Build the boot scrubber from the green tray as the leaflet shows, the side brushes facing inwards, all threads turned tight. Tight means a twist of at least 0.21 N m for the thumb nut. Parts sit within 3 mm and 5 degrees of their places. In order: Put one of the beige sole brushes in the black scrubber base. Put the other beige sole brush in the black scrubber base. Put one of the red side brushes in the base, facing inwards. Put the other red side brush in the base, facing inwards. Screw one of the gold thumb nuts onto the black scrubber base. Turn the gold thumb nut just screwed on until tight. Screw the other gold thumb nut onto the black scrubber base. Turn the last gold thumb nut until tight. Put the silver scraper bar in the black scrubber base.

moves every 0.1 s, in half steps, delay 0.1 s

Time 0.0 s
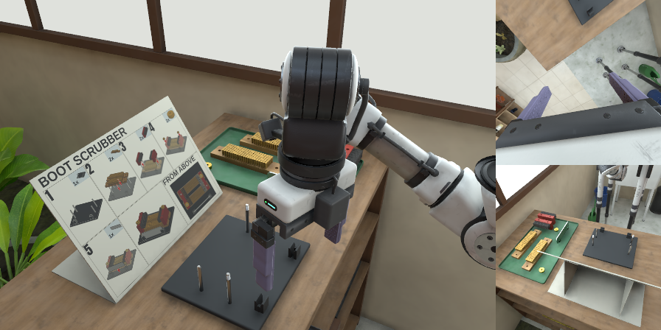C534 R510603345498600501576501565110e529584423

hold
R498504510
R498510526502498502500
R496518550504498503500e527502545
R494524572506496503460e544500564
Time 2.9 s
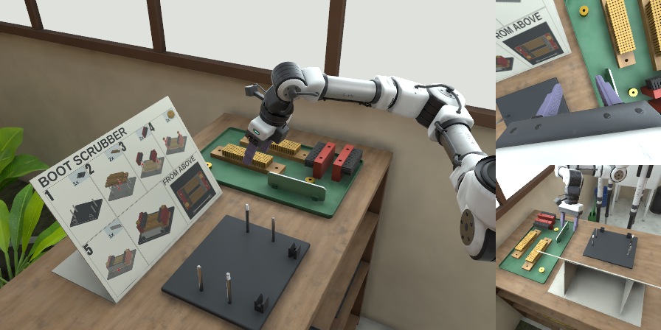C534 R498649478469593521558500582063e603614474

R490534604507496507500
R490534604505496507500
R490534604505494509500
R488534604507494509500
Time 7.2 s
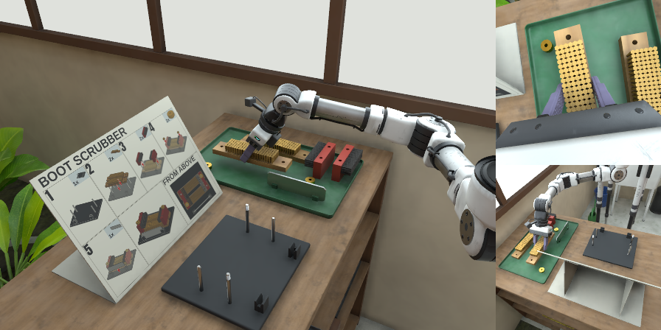C534 R493673515455587521542500591049e603635474

R532446408500462500500
R528448405498462500500
R527450403498462498500
R525452401500462498500
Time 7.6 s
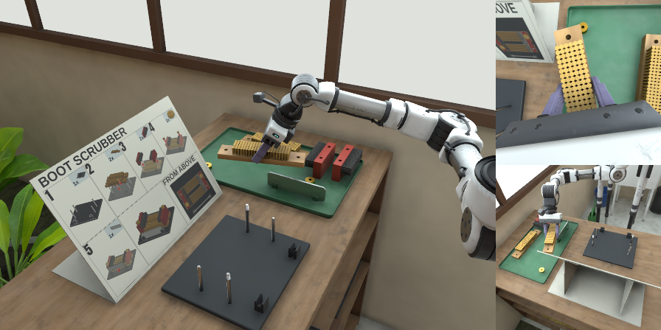C534 R500661497450586509517500598049e614632473

R519454398500460500500
R516454397498460500500
R512456396498462500500
R506456395498462500500
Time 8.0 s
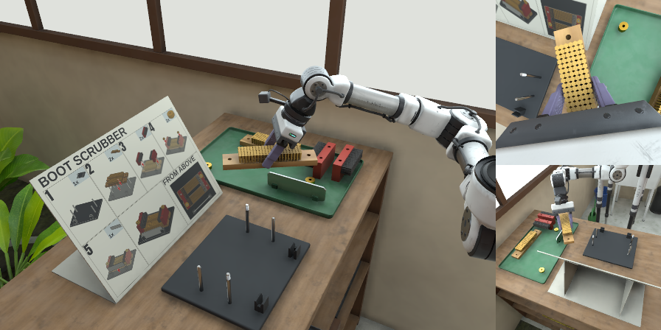C534 R504652475450587495489499599049e618629472

R497456396498462500500
R490458395500462500500
R479464395500462500500
R469466399500462500500
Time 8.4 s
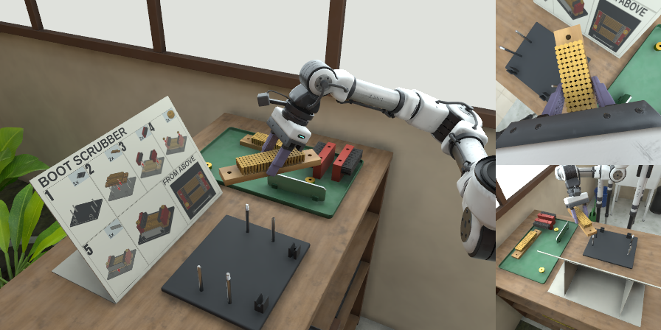C534 R503643454453587482463499593049e615626473

R453472405498462500500
R440480413500462500500
R426492424500462500500
R417504437500462500500
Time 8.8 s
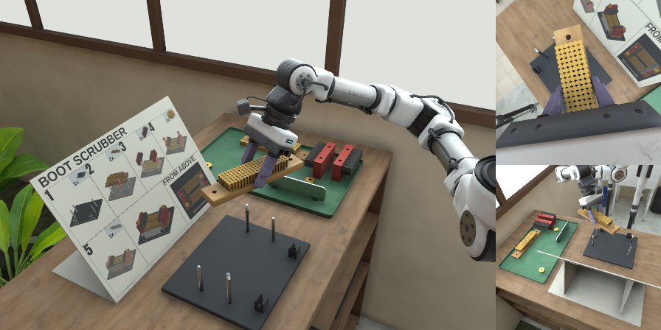C534 R493638434461587470439500579049e599622474

R413520453498462502500
R414536467500464502500
R428554482500468500500
R446562493500472500500
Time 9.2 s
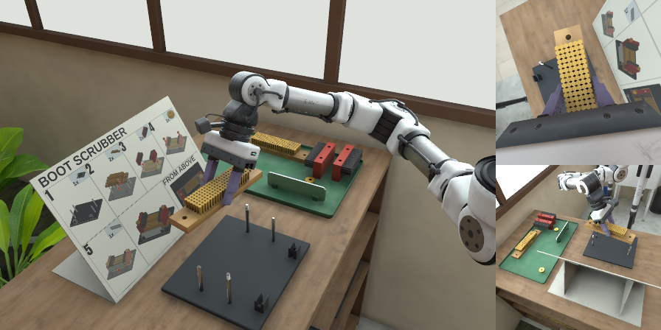C534 R475644425471587460420500559049e576623471

R470554499500478502500
R488538500502486502500
R498518502
R502504500500498500500
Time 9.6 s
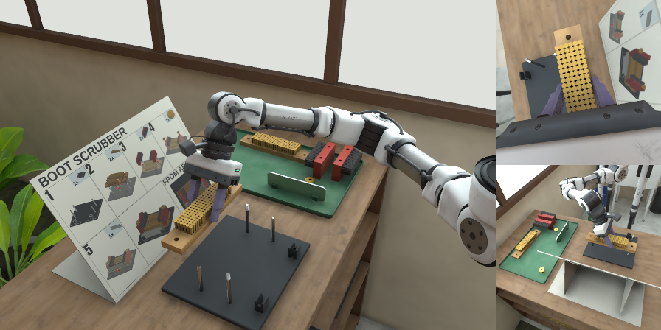C534 R469654424476587456412500547049e567629469

hold
hold
R515502493
R531502483
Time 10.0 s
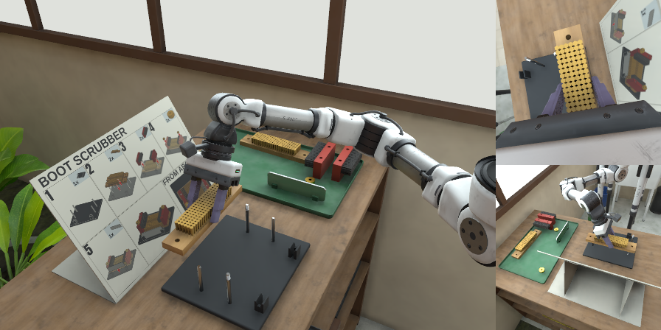C534 R469654424476587456412500547049e567629469

R544504477
R544506477
R533516483e525520506
R518522491
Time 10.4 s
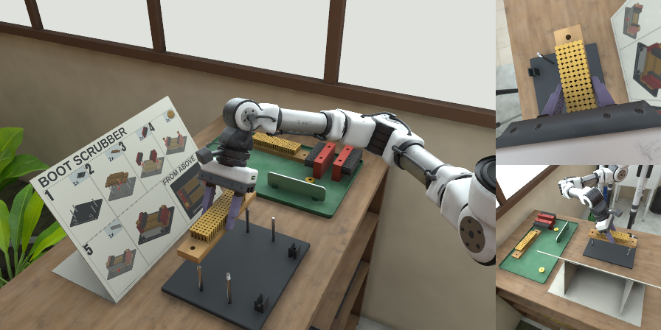C534 R478655420476586456412500547049e574631471

R505524497
R500522498
R500520500
R500522500
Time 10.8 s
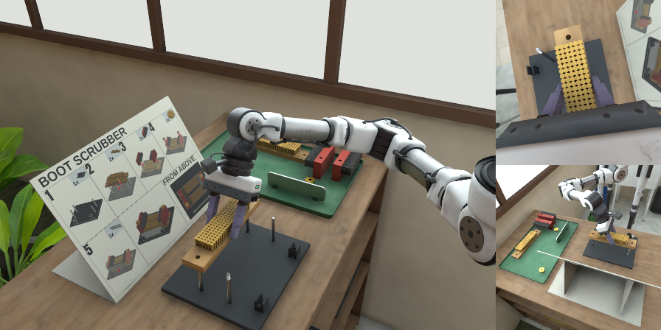C534 R479660419476586456412500547049e575635471

R500524502
R500528502
R500542502
R500560502
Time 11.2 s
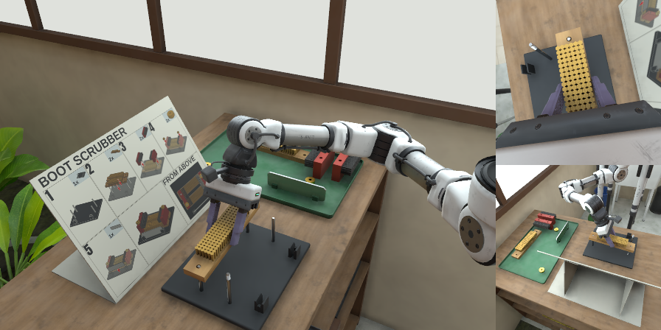C534 R479665419477587456412500547050e576637471

R502578502
R500570502
R502538502
R500524502502500498500
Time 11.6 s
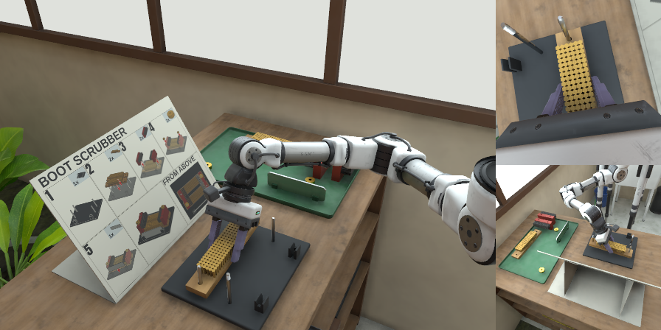C534 R479678418476586455412500547049e578644470

R500514502
hold
hold
R500504502502500498510
R500504502502500498508
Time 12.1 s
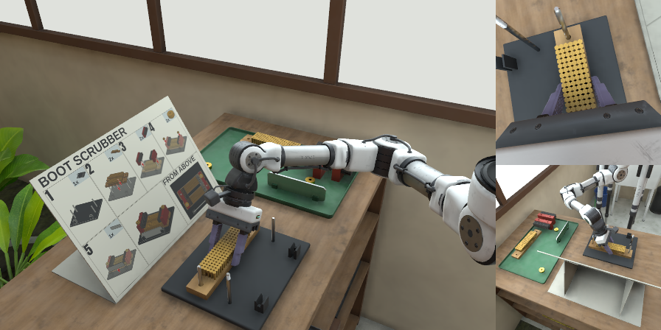C534 R479680419476586455412500547049e579646470

hold
hold
hold
hold
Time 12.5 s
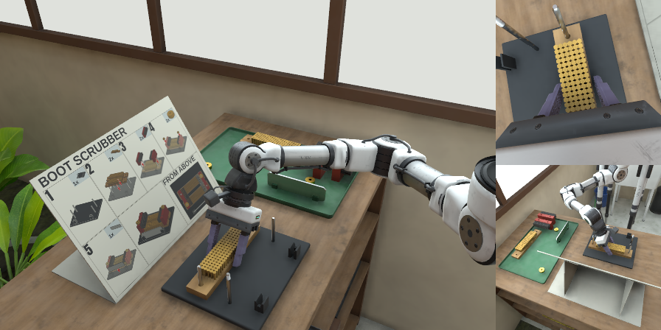C534 R479680419477586455412501547057e578646470

R500496500
R500482500
R501464504
R507440519500504500500
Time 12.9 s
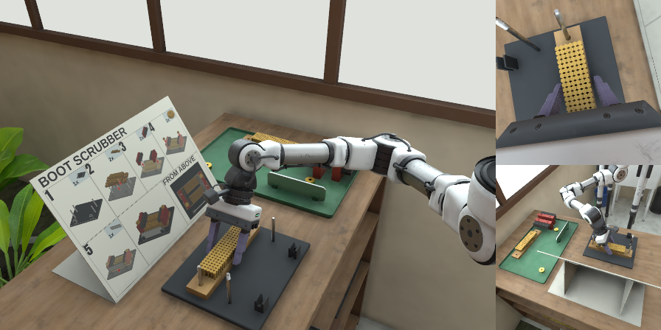C534 R479678419477587456412501547057e578644470

R512422537500510502506
R517420554498522502500
R521426568498532500500
R522436583498538500500
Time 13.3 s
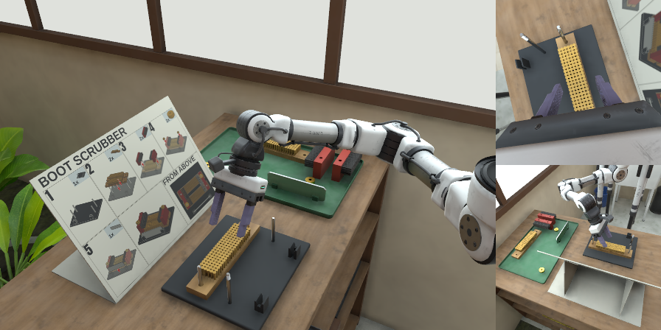C534 R482663428471586458418500557063e582637472

R523444589498538502500
R527456594498538502500
R528464598500538502500
R529472602500538502500e553496501
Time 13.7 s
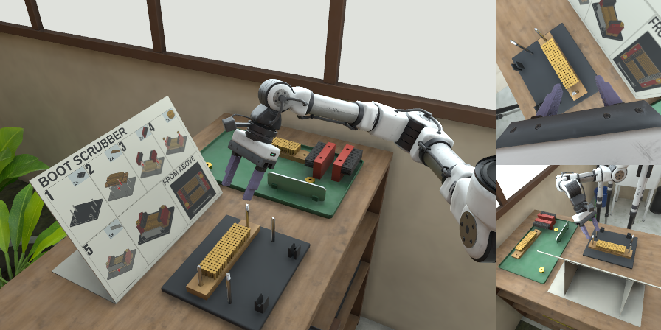C534 R487652447460585467437501578063e594631474

R531480603500538502500e553500499
R531488605500540502500
R530494607500538502500
R532500607500538502500
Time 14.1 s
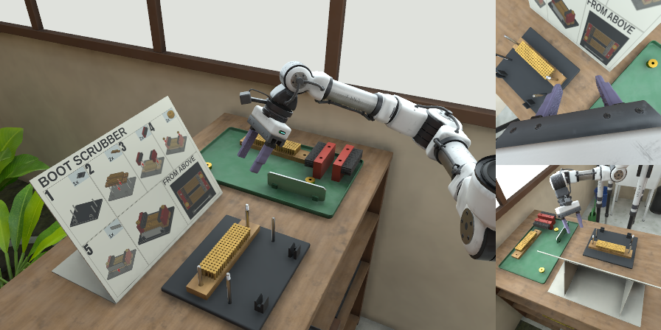C534 R494648469451585479461500592063e605630474

R533508605500538502500
R533514605500540502500
R533520605500540502500
R533526605502538502500
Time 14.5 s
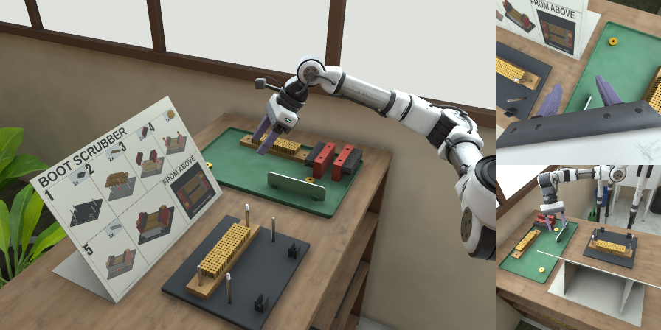C534 R500650492446584493489501599063e613630473

R531532603502538502500
R531538601502540502500
R532542599502540502500
R532546597502538502500
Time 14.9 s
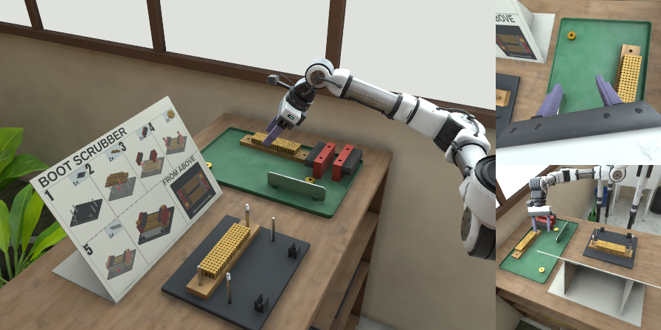C534 R507657513445583509517500599063e618632472

R531548594502538502500
R530548586502536500500
R526546575502532500500
R519536556500524502500
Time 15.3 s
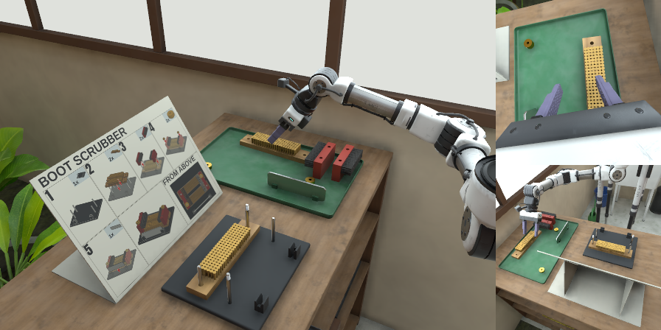C534 R513667532449582524543500590063e619635472

R512522537500516502500
R507510517502508500500
hold
hold
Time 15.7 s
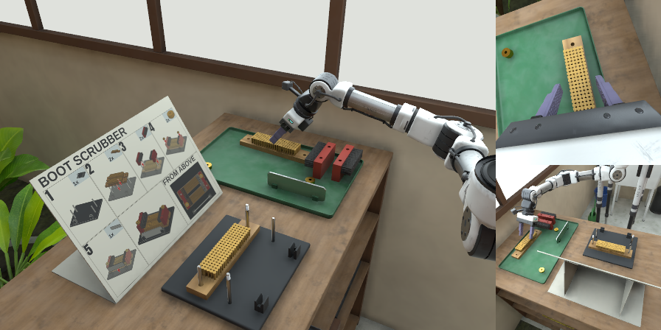C534 R516671539451582529551500586063e618637472

hold
R493514505
R484528509
R478542512
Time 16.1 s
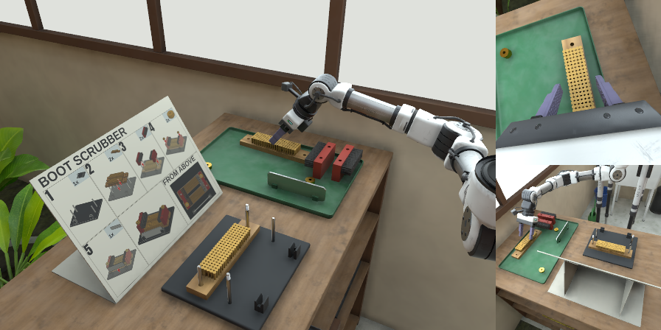C534 R515673540451582530551500586063e618637472

R478544512
R480540511
R484530509
R491516505
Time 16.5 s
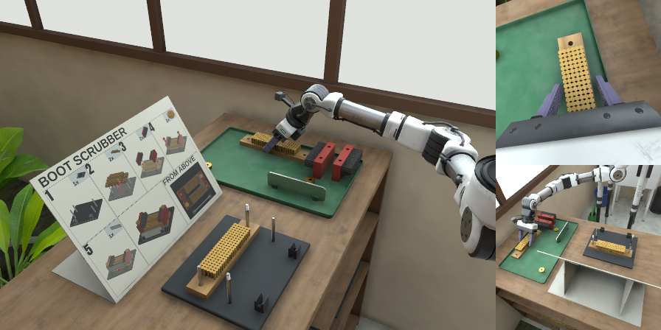C534 R510682542451582529551500586063e613641472

R498506502
hold
R500500500498500500460
R500500500498500500460
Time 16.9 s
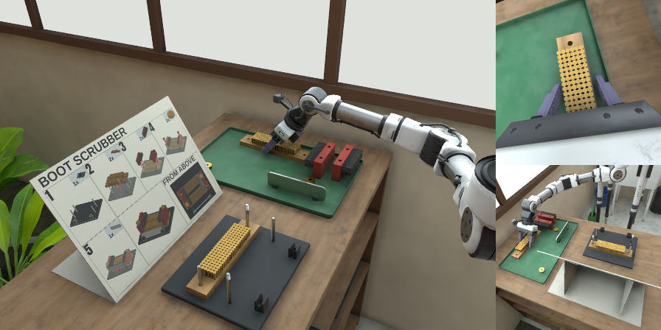C534 R510683543451582530551500586063e611642472

R500500500500500500460
hold
R500500500500500500460
R500500500500500500460
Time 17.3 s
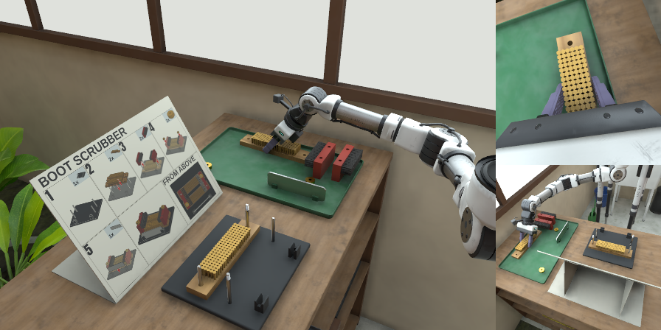C534 R510683543451582529551500586049e611642472

R500500500500500500490
R500500500500500500490
R500500500500500500490
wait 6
R500482500
R500462498
R497436491
R495420481
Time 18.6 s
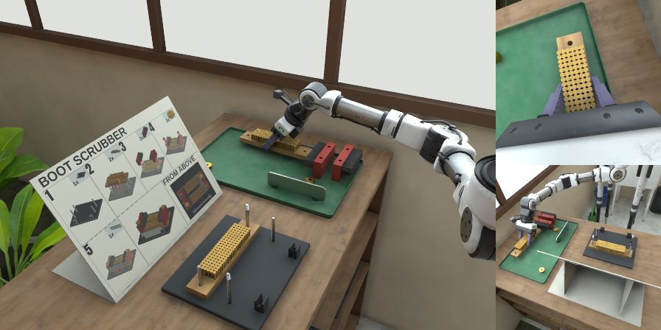C534 R510678542451582529551500586049e611640473

R491416460500490500500
R486422439500480500500
R481438422500470500500e510488500
R479452411500466500500e508498499
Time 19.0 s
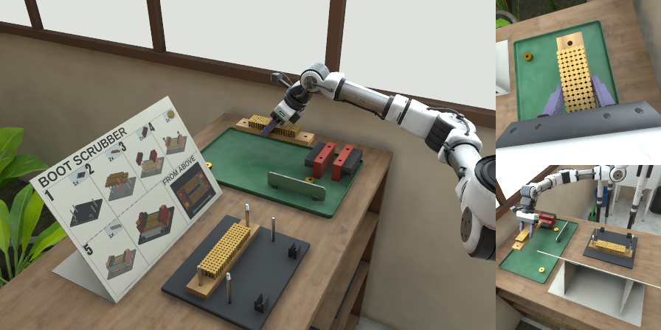C534 R507661533448582525543500590049e613632473

R476466405498462500500e506500499
R476474401498462500500e506498499
R475480398500462500500
R477484399500462500500
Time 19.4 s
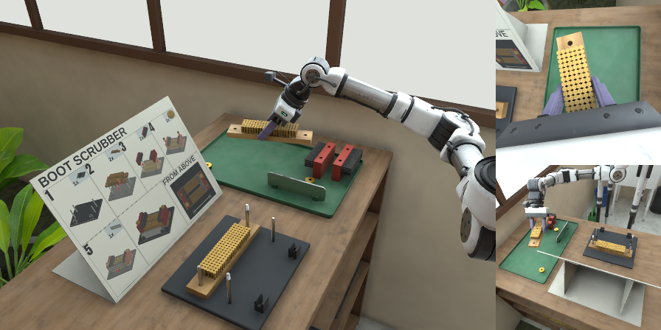C534 R503654513444582510518500598049e615632473

R477488397498460500500
R477490397498462500500
R475494396500462500500
R477496397500462500500
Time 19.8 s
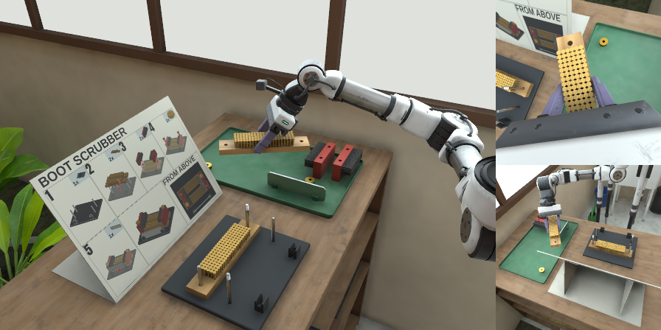C534 R498652491443582494490500600049e614632473

R477498397498462500500
R479498397498462500500
R479500397500462500500
R479502399500462500500
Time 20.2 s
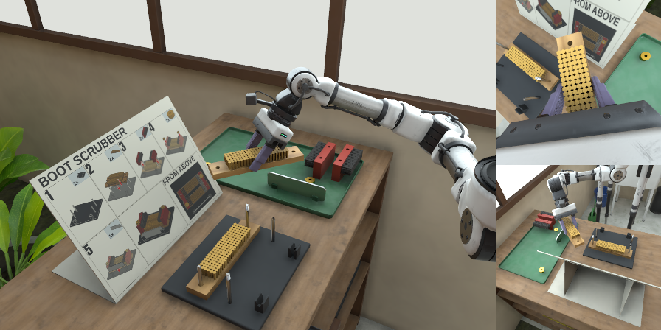C534 R493651469447582479463501593049e609634474

R479502399500462500500
R481502399498462500500
R481504399498462500500
R481504399500464500500
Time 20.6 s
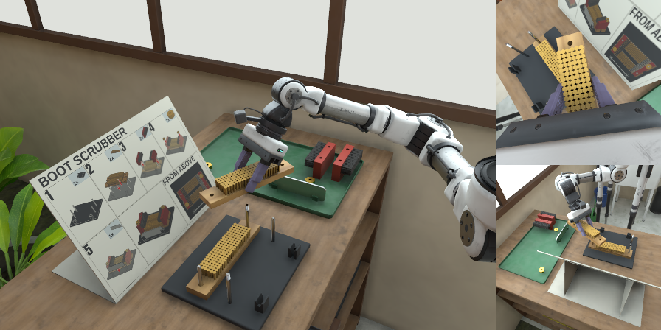C534 R489652448455582465439501579049e601635474

R481504399500464500500
R483504400500464500500
R484506406500464500500
R486504418500468500500
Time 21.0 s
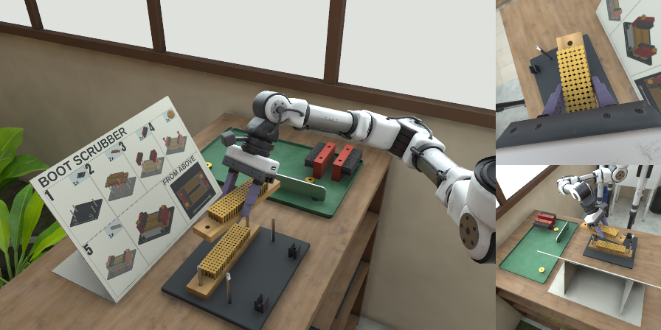C534 R485653426466582454420500560049e589635474

R490502441498478500500
R492500462500486500500
R497500481
R499500494500498500500
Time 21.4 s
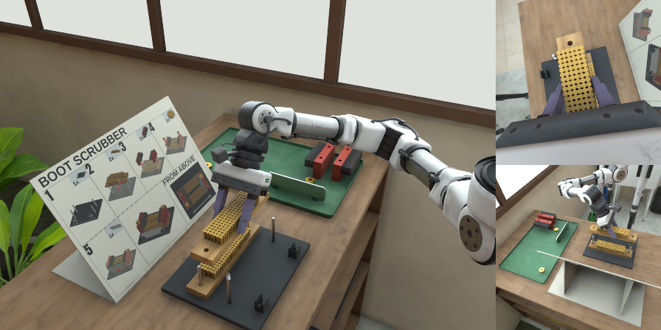C534 R483654415473582449412501547049e580635472

hold
R500498502
hold
hold
R516500491
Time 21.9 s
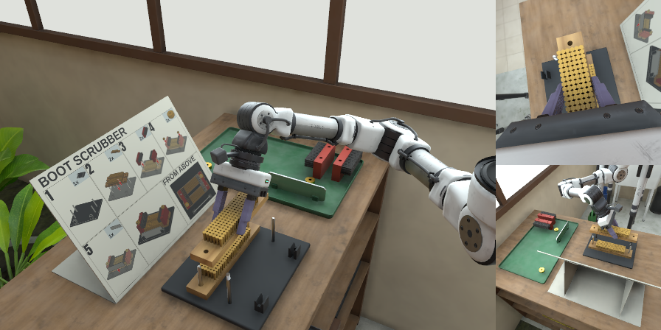C534 R483654415474582449412501547049e579635472

R534502481
R545504475
R545506475e530518503
R531514483
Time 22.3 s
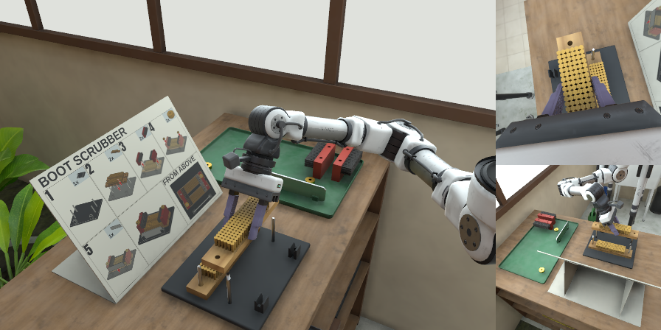C534 R490654411473582449412500547049e583636473

R518522491
R507524495
R502522498
R500522500
